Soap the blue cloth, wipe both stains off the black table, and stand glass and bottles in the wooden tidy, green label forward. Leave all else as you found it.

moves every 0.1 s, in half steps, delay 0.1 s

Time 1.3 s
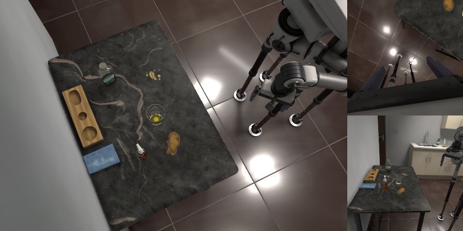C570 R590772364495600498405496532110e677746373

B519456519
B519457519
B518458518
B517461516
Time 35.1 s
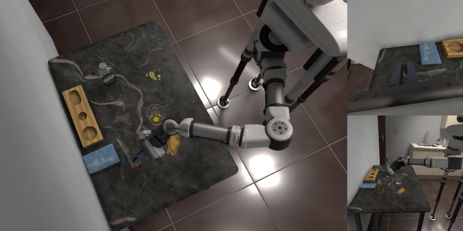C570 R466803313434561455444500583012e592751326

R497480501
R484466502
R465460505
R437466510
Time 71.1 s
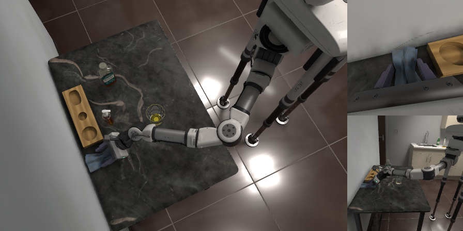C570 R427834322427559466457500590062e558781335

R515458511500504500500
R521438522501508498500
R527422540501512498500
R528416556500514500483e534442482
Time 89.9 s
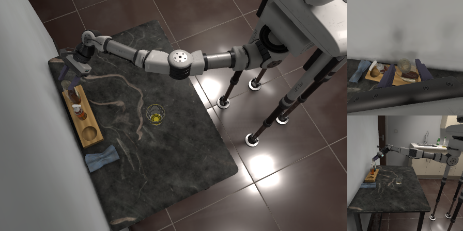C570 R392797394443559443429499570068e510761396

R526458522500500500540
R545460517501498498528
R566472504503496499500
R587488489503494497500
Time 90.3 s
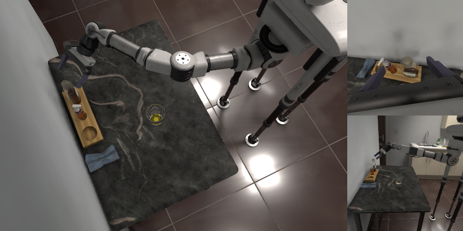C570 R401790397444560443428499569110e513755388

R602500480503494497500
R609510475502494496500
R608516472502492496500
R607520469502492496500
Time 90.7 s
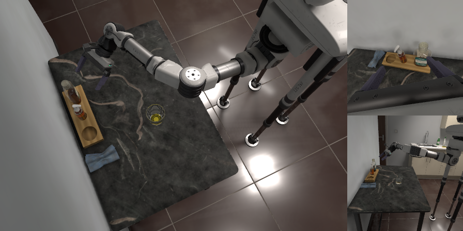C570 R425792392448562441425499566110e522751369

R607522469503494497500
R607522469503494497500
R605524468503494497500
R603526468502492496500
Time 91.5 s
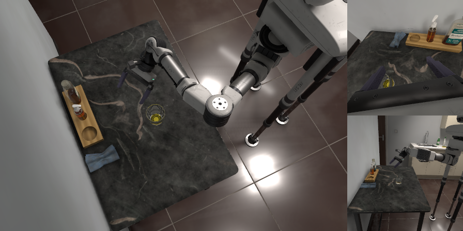C570 R468801379454565439420499560110e546750344

R601526467502494496500e562474466
R592524472502494496500e559492464
R580522475503494497500e552502470
R557516483
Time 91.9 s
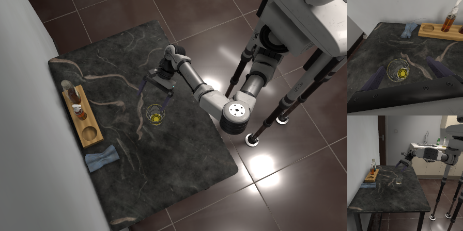C570 R484805374457566439418500558110e558746337

R538510488
R518504494
hold
hold
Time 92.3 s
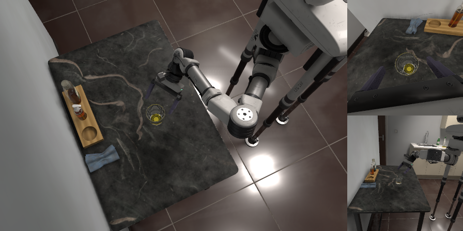C570 R489806373457567439418500557110e562746335

R498512495
R498526490
R495550481500498500500
R491568475
R486578472
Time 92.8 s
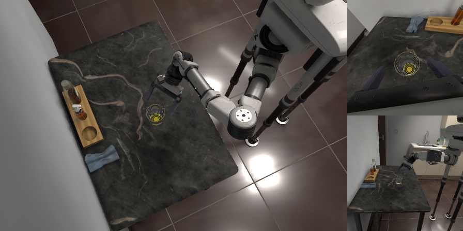C570 R488816369458567438417500556110e562751334

R485574474
R489558480
R494538489
R498518495
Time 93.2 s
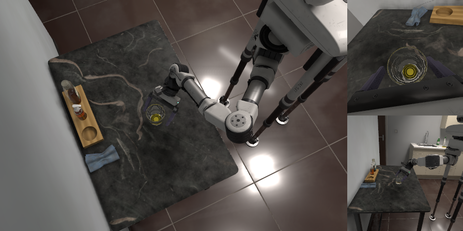C570 R485828365458567438417500556110e561758333

R498504499
hold
R500498500500500500460
R500500500500500500460
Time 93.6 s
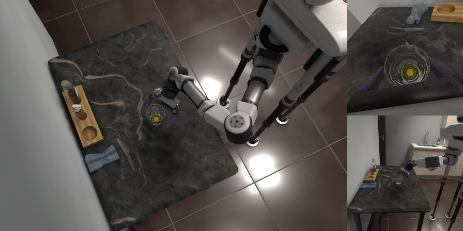C570 R485828365458567438417500556110e561758333

R500500500500500500460
hold
R500500500500500500460
R500500500500500500460
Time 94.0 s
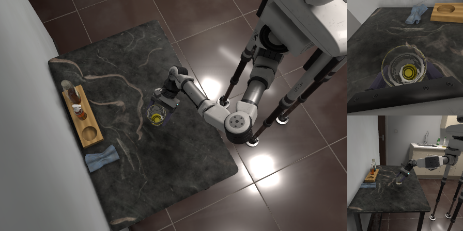C570 R485828365458567438417500556076e561758333

R500500500500500500490
R500500500500500500490
R500500500500500500490
hold
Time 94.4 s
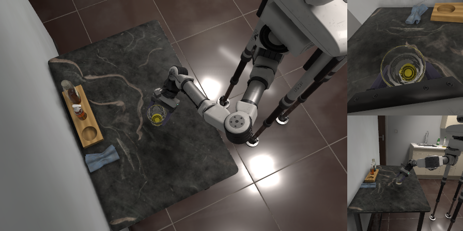C570 R485828365458567438417500556076e561758333

hold
hold
hold
hold
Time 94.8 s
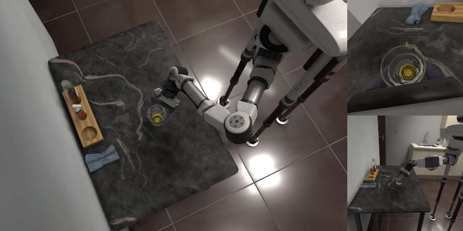C570 R485828365458567438417500556076e561758333

hold
hold
hold
hold
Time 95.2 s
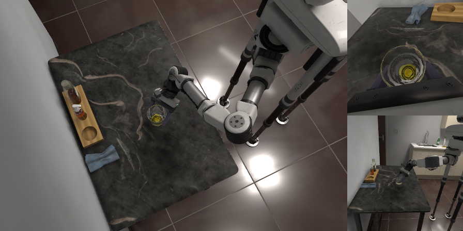C570 R485828365458567438417500556076e561758333

hold
hold
hold
hold
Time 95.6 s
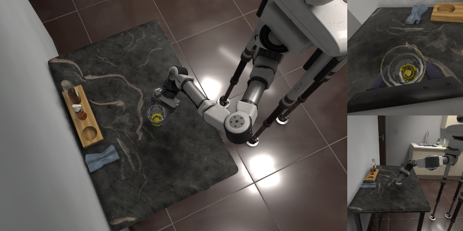C570 R485828365458567438417500556076e561758333

hold
R500498500
R500488500
R496474498500504500500
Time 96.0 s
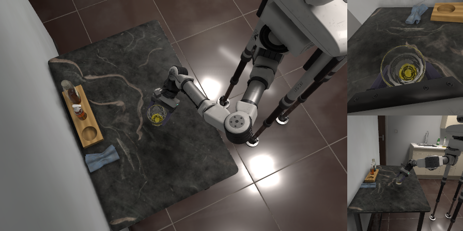C570 R485828365458567439417500556076e561758333

R476458496500514500500
R452448490500524500500
R422450484500532500500e517460501
R398460478500536500500e507470503
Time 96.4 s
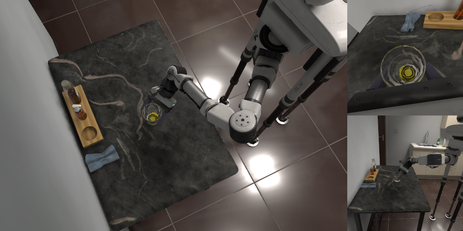C570 R473818362448567447429500570076e564751333

R386474477500536500500e497488503
R382482476499536502500e484500506
R382488476499534502500e476504510
R384490477500534500500
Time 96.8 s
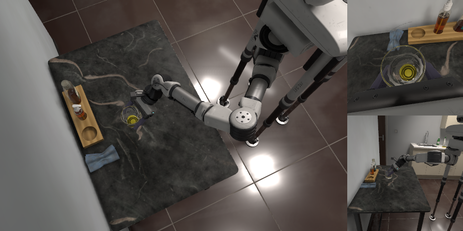C570 R452815358438567459446500584076e561750334

R384494477502534501500
R384496477502534501500
R384502477499534502500e447516527
R385508479499536502500
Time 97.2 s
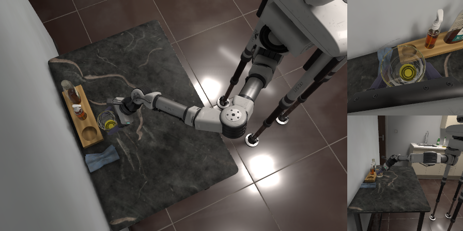C570 R425814352429567478470500595076e553753338

R399516481500534500500
R417522484500530500500
R449524491499522502500
R476524496499514502500
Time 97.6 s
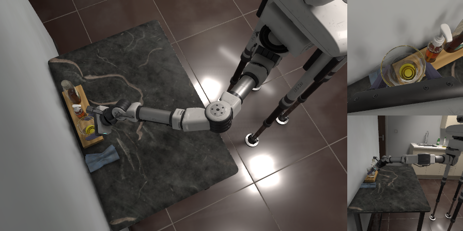C570 R411818349426567491488500599076e543760344

R494516499
R499506502
hold
hold
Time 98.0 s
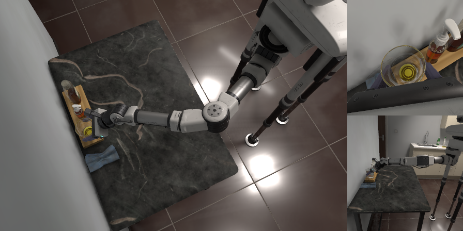C570 R410820349426566492490500599076e542762344

hold
hold
hold
hold
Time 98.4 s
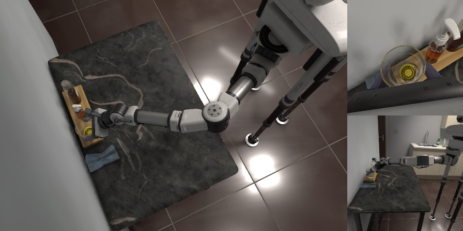C570 R410820349426567492490500599076e542762344

hold
hold
hold
hold
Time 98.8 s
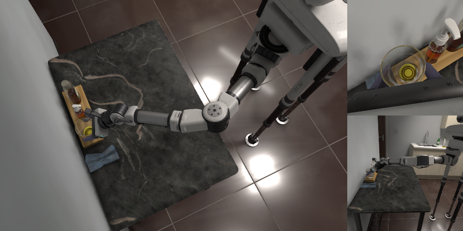C570 R410820349426567492490500599076e542762344

hold
hold
hold
hold
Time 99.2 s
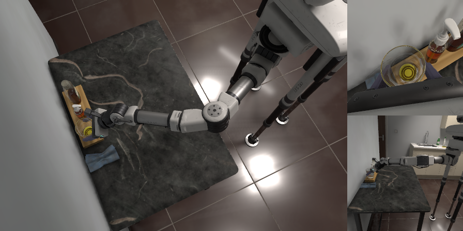C570 R410820349426567492490500599076e542762344

hold
hold
R498502499
R496506500
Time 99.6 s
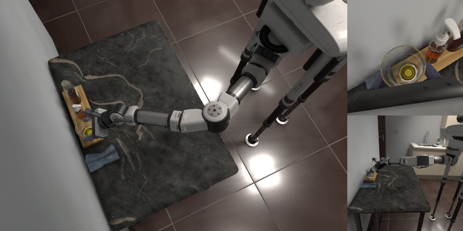C570 R410820349426567492490500599076e542762344

R494506499
R494502499
R496502500
R497504501
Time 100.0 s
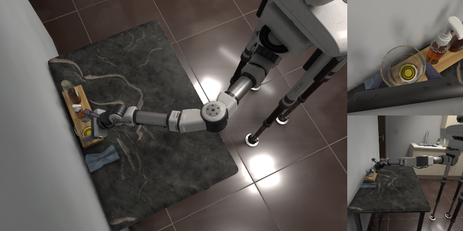C570 R409821349426567492490500599076e541763345

R500508500
R500510500
R502512501
R502510501
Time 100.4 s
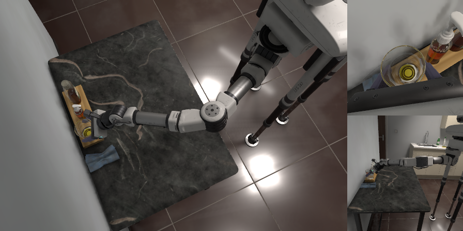C570 R409824349426567492490500599076e540765345

R500510500
R500510500
R500510500
R500510500
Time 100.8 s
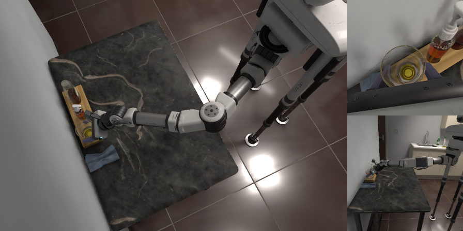C570 R409826349426566492490500599076e540766346

R500512500
R500500500
hold
hold
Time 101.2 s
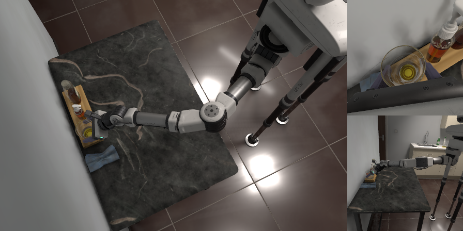C570 R409826349426566492490500599076e540766346

hold
hold
hold
R500500500500500500519
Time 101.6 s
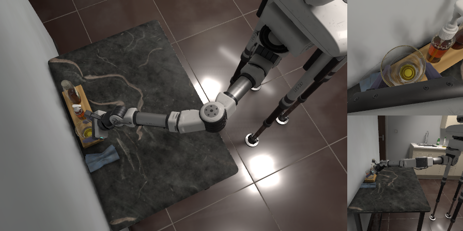C570 R409826349426566492490500599076e540766346

hold
hold
hold
hold
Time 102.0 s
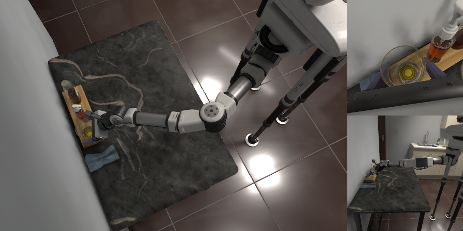C570 R409826349426566492490501599095e540766346

hold
R503498499
R504488500
R511474500
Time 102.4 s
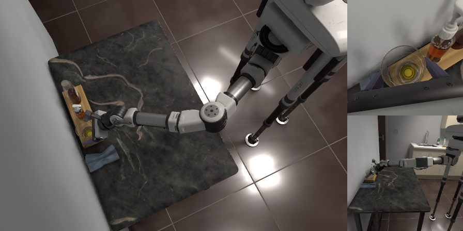C570 R410824349426566492490500599095e541765345

R518454503
R525442502
R530432502
R539432506
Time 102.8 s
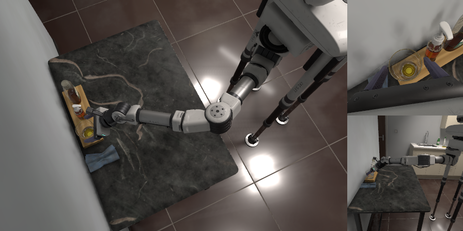C570 R414814350425566492490501599095e546758342

R559436510
R576446515
R582458517
R571472517e559460479
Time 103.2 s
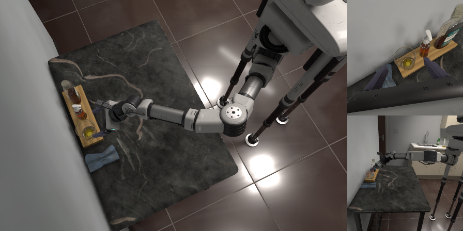C570 R430802353425566492490501599095e558748336

R552484511e542472488
R532494507e525484493
R514498504
hold
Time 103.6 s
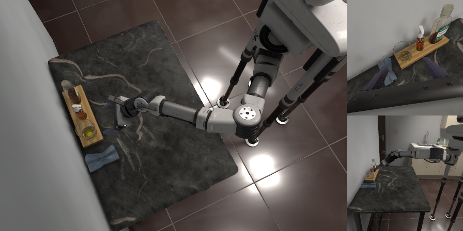C570 R436800355426566492490501599095e565744334

hold
hold
hold
hold
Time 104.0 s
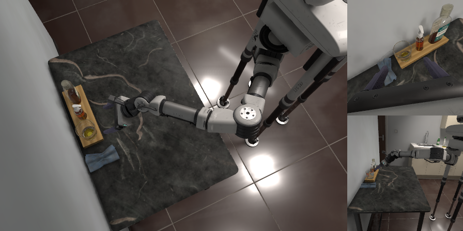C570 R436800355426566492490501599095e565744334

hold
hold
hold
hold
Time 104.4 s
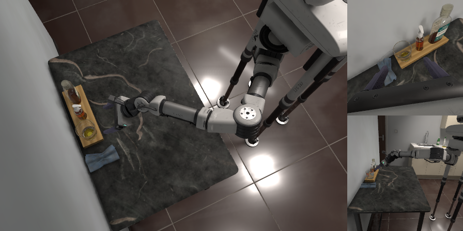C570 R436800355426566492490501599095e565744334

hold
hold
hold
hold
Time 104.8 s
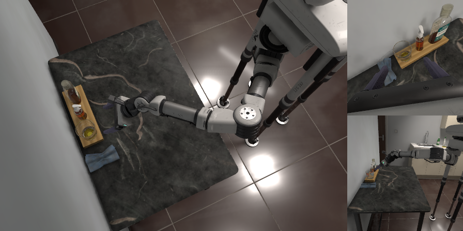C570 R436800355426566492490501599095e565744334

hold
hold
hold
hold
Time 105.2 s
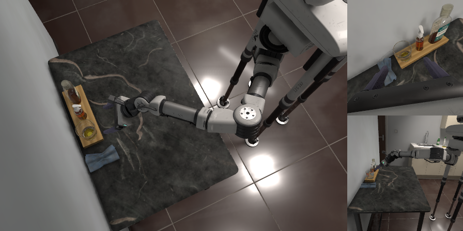C570 R436800355426566492490501599095e565744334

done
